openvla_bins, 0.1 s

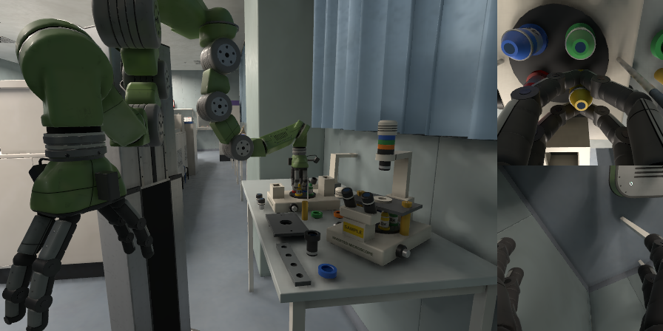R -196 137 329, 1 98 17, 38 -16 91, 126, tips 18 -74 147, 18 74 147, -18 74 147, -18 -74 147. L 224 98 1166, 1 99 17, 6 17 -98, 0, tips 19 5 146, 18 -5 147, -18 -5 146, -18 5 146. Base. Camera 1195, -2 -99 -17

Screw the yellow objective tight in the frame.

128 128 128 128 128 128 255 128 128 128 128 128 128 128 128 128 128 128 128 128 123 129 129 127 130 0 128 128 128 128 127 129 128 128 128 128 129 129 128 128 128
